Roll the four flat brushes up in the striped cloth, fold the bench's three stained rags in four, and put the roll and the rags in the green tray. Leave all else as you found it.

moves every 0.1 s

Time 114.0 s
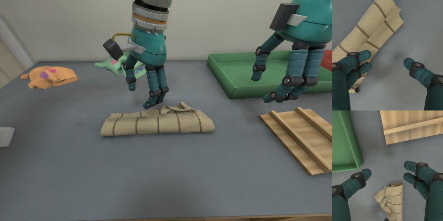C545 R552540310500600500501500400055t500463645i512535647m488535647e613469269 L483552317478598498433486573055t500537646i512465647m488464646e432472290 E500545

L487498494502515497500
L487500494501517496500
L486500494501517497500
L486499494501517497500
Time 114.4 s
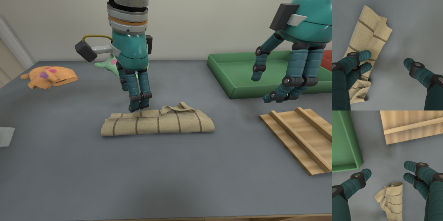C545 R552540310500600500501500400055t500463645i512535647m488535647e613469269 L478551315484599505453487587055t500537646i512465647m488464646e422469288 E500545

L486499495501517496500
L486500495501517496500
L486500494502517497500
L487500494502517497500
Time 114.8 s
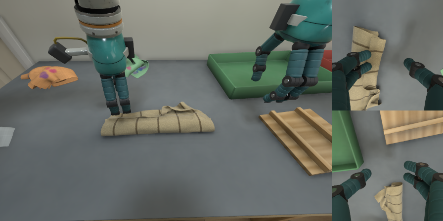C545 R552540310500600500501500400055t500463645i512535647m488535647e613469269 L472551312491599511476487596055t500537646i512465647m488464646e411468285 E500545

L486500495501516497500
L486500495501517496500
L487500495501516496500
L491503496501509498500
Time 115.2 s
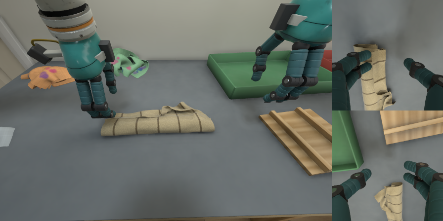C545 R552540311500600500501500400055t500463645i512535647m488535647e613469270 L466551310500599514498486599055t500537646i512465647m488464646e401466281 E500545

L495506497
L497507498
L498507498500500500500
L498507498
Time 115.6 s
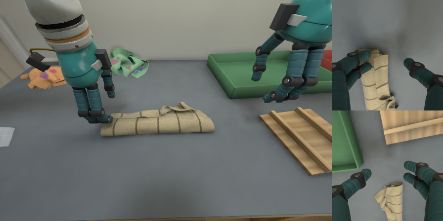C545 R552540310500600500501500400055t500463645i512535647m488535647e613469270 L465554309500599514499486599055t500537646i512465647m488464646e399468280 E500545

L498507498
L498507498
L498507499
L499505502
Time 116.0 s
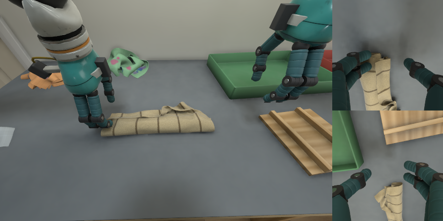C545 R552540310500600500501500400055t500463645i512535647m488535647e613469270 L464557309500599514499486599055t500537646i512465647m488464646e399469279 E500545

L499502505
L499500506
L500500506
L501500506
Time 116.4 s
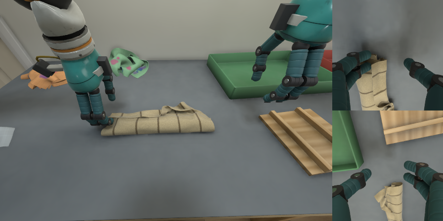C545 R552540311500600500501500400055t500463645i512535647m488535647e613469270 L464558311500599514499486599055t500537646i512465647m488464646e399470280 E500545

L500500507
L500501507
L500501505e503497502
L500500503
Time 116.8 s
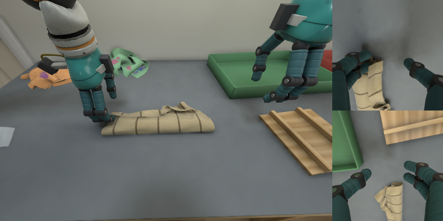C545 R552540310500600500501500400055t500463645i512535647m488535647e613469270 L464558314500599514499486599055t500537646i512465647m488464646e400470280 E500545

hold
hold
L501500503501505500500
L503500505501510500500
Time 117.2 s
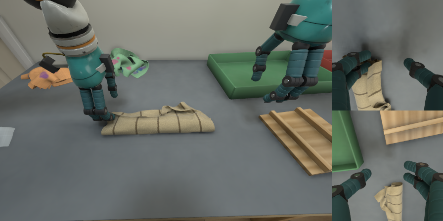C545 R552540311500600500501500400055t500463645i512535647m488535647e613469270 L464558315501599515504485599055t500537646i512465647m488464646e401469280 E500545

L504500506501512500500
L504500506501512500500
L503500506501511500500
L503500506501511500500
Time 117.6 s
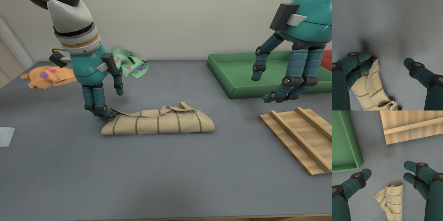C545 R552540310500600500501500400055t500463645i512535647m488535647e613469270 L466558317503599515522484596055t500537646i512465647m488464646e401469281 E500545

L504500506502511500500
L504500506502511500500
L504500504501512500500
L505500501500513499500
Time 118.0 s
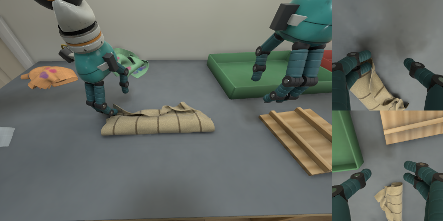C545 R552540310500600500501500400055t500463645i512535647m488535647e613469270 L468558319506598516539482591055t500537646i512465647m488464646e402469281 E500545

L505500500501514499500
L505500500501514499500
L505500499501514500500
L506500500501514500500
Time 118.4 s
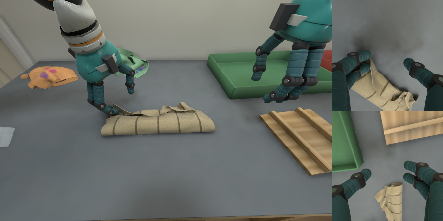C545 R552540310500600500501500400055t500463645i512535647m488535647e613469270 L470558319511598516557481580055t500537646i512465647m488464646e402469281 E500545

L506500500501514499500
L506500500501513499500
L505501500501513500500
L505501500500513500500e503497502
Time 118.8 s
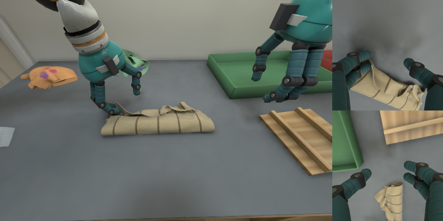C545 R552540310500600500501500400055t500463645i512535647m488535647e613469270 L473558319515598514572480566055t500537646i512465647m488464646e403469282 E500545

L506500499500511499500
L507500498500509499500
L508500498500507500500
L508500499501507500500
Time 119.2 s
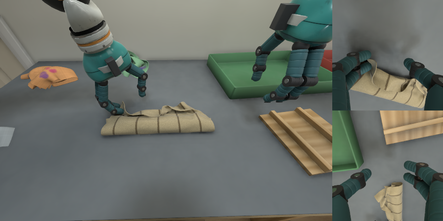C545 R552540310500600500501500400055t500463645i512535647m488535647e613469270 L476558318517598512580479556055t500537646i512465647m488464646e405469283 E500545

L507499499501507500500
L507500498500507499500
L507500498500507499500
L507500498500507500500
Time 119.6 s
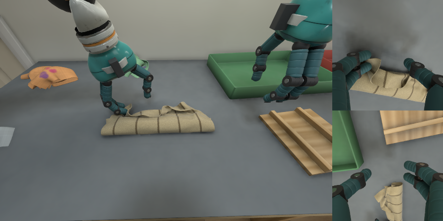C545 R552540311500600500501500400055t500463645i512535647m488535647e613469270 L479558317519598511585478547055t500537646i512465647m488464646e406469283 E500545

L508499499500507500500
L508500499500507500500
L507500499
L507500500
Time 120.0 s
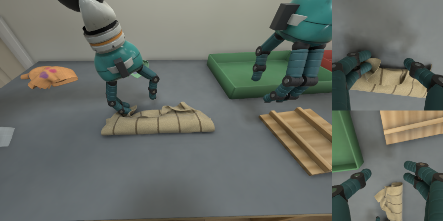C545 R552540311500600500501500400055t500463645i512535647m488535647e613468270 L483558317520598509589478541055t500537646i512465647m488464646e408470284 E500545

L507500501
L507500501
L507500501
L507500500
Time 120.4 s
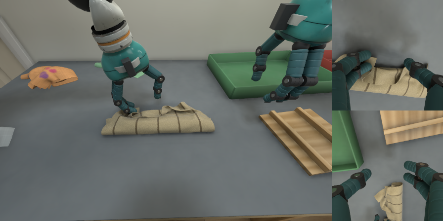C545 R552540310500600500501500400055t500463645i512535647m488535647e613469270 L486558317520598509589478541055t500537646i512465647m488464646e411470285 E500545

L507500500
L506500501
L504500501500501499500
hold
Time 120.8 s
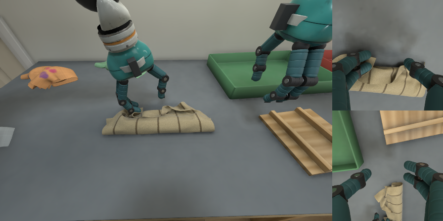C545 R552540310500600500501500400055t500463645i512535647m488535647e613469270 L488558318521597509589477540055t500537646i512465647m488464646e413471286 E500545

L500500500500500500500
hold
R500500501
R492503507501500499500 L500501500501499501500
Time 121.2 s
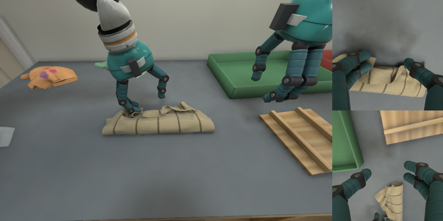C545 R551540311500600500501500400055t500463645i512535647m488535647e613469270 L488558318520597509589478540055t500537646i512465647m488464646e413471286 E500545

R483507514503500497500 L500501501502498501500
R477509517505500496500 L499501503502498501500
R476509518505500496500 L499501503502498502500
R477510517505500496500 L500501502503498502500
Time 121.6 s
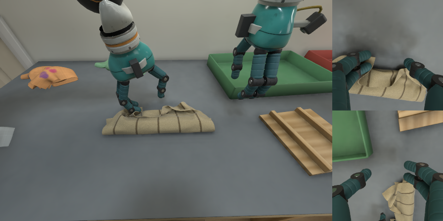C545 R542544319506600506501506400055t500463645i512535647m488535647e603472277 L488558319518598513588478542055t500537646i512465647m488464646e414470286 E500545

R477510518505500496500 L500501502503497502500
R477509518505500496500 L499501502502497502500
R477509517505499496500 L499501502502498502500
R481508513 L499501503501497501500
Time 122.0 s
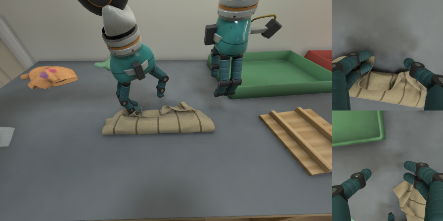C545 R532548326512598513503513401055t500463645i512535647m488535647e591475283 L487559320514597517587479545055t500537646i512465647m488464646e415470287 E500545

R486507507 L498501504500495501500
R489506503501500500500 L497501505500495501500
R489506502 L497501505500495501500
R489505503 L496501506500494501500
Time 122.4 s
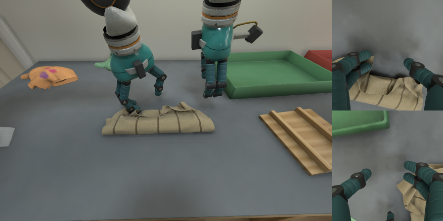C545 R527551328512598514503514401055t500463645i512535647m488535647e585477285 L486559322511598518583481552055t500537646i512465647m488464646e416471287 E500545

R488505503 L496501506499494500500
R488506503 L496501505499494500500
R488506503 L496501505500494501500
R489505503 L496501505500495501500
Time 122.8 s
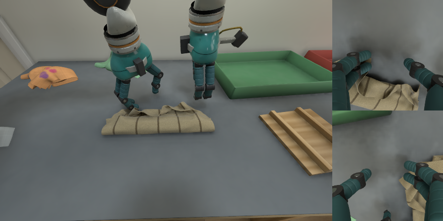C545 R522554329512598514503514401055t500463645i512535647m488535647e579479286 L484560324509598518579482559055t500537646i512465647m488464646e416471287 E500545

R489505503 L496501505499495501500
R491506502 L496501504499495501500
R495507501 L496501502500496500500
R497507500 L496500501500497500500e499496500
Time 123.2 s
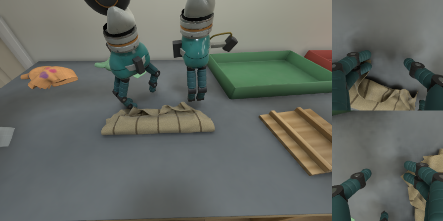C545 R518556330512598514503514401055t500463645i512535647m488535647e575481287 L482560326507598518575483564055t500537646i512465647m488465646e416471287 E500545

R497507500 L496500501500498500500
R497507501 L496500502500498500500
R497507500 L496500501500497500500
R497507500 L495500501500497500500
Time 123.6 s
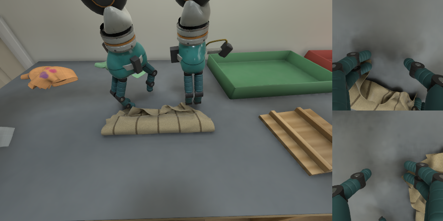C545 R517559330512598514503514401055t500463645i512535647m488535647e573483287 L481560326506598518572483567055t500537646i512465647m488465646e416470287 E500545

R497507501 L496500501500497500500
R498504501 L498500501
hold
hold
R502502501 L497500501500499500500
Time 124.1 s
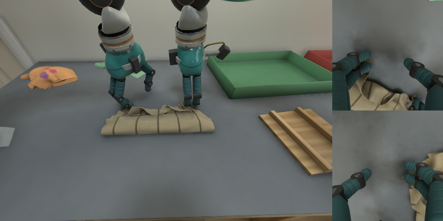C545 R517561330512598513503513401055t500463645i512535647m488536646e572484287 L480560327506598518570483569055t500537646i512465647m488465646e415470287 E500545

R505502501 L493500502501497500500
R508502501 L492500503501496500500
R510502502 L493500503500497500500
R511502502 L493500503500497500500
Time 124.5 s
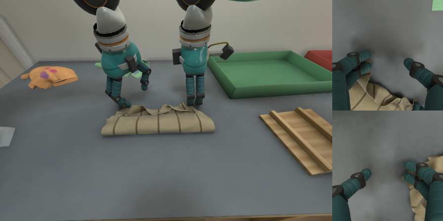C545 R519561331512598514502513401055t500463645i512535647m488535646e574484286 L477560328505598519567483572055t500537646i512465647m488465646e414470286 E500545

R510502502 L492500502500497500500
R510502502 L492500502500497500500m500499501
R510502501 L493500502500497500500
R510502501 L493500503500496500500
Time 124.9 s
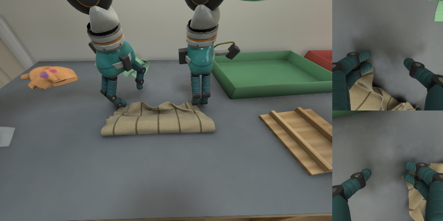C545 R522561331512598514502513401055t500463645i512535647m488535646e577483286 L474560328504598519564482575055t500537646i512465647m488465647e412470285 E500545

R510502502e506496499 L493501503500496500500
R510502502 L492501502500497500500m500499500
R510502502 L492501502500497500500
R509502501 L493501502500497500500
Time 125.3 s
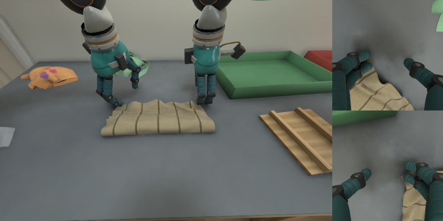C545 R526561332512598514502514401055t500463645i512535647m488535646e579482285 L470560329504598519559483578054t500537646i512465647m488466647e410470285 E500545

R509502501 L493500503500497500500
R507502501m500502501 L495500502
Lm500497500
hold
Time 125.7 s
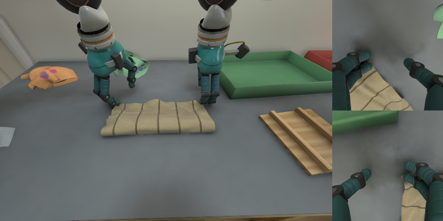C545 R528561332512598514502513401055t500463645i512535647m488535646e581482285 L468560330503598519557483580055t500537646i512465647m488465646e409470284 E500545

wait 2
R502498500m500502501 L500496500
R502493500 L500491500
R501490500m500502501 L501489501m500499500
R499490499t500499500i500502500m500501500 L501490499500499500500t500501500i500498500
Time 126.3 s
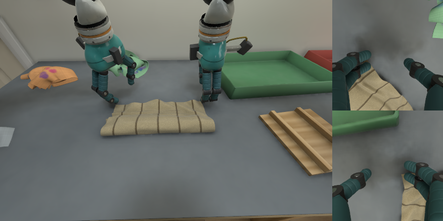C545 R528558332512598514502514401056t500463645i512535647m488537647e582481285 L468557330503598519557482580056t500537646i512465647m488463647e408468284 E500545

R495493493499500501500m500500499 L502493494498495500500
R491495488497500502500m500500499 L504496489497490500500
R489497486497500502500 L505497486496488500500t500501500
R487497485497499502500 L505497486496488499500
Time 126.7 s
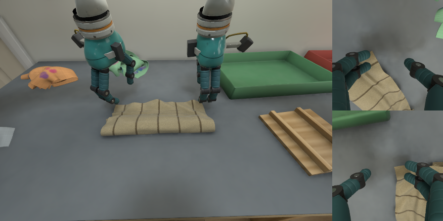C545 R525556328510599511502511401057t500462645i512537647m488537647e582480285 L469555326501599516547486587057t500537646i512463646m488463647e408467284 E500545

R487496485497499502500 L505497486496488499500
R488496485497500502500 L505498486495488499500
R488497485497500502500 L505498486495488499500
R488498485496499503500 L505498486496488499500
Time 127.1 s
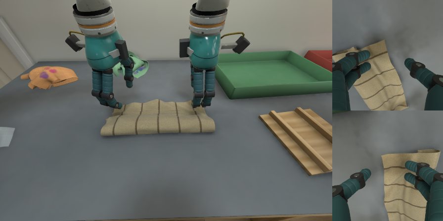C545 R519554321507600507503507400057t500462645i512537647m488537647e581480285 L472553320500600510530491595058t500538646i512463646m488463647e409467284 E500545

R488497485496499503500 L505497486496488500500
R488497485497500502500 L505497486496488500500e503496502
R488497485497500502500 L505497487496488499500
R488497485497499502500 L504497486496488499500
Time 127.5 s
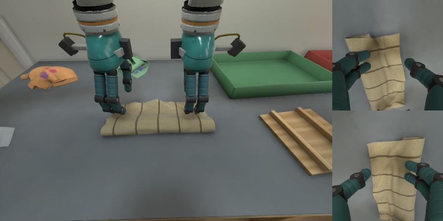C545 R514552315503600502503502400057t500462645i512537647m488537647e580481285 L474552313499600504512496599058t500538646i512463646m488463647e409466285 E500545

R488497486497499502500 L504497486496488499500
R489498485497500502500 L504498486496489499500
R491502486 L503502487497493500500
R494506487499500501500 L502506487
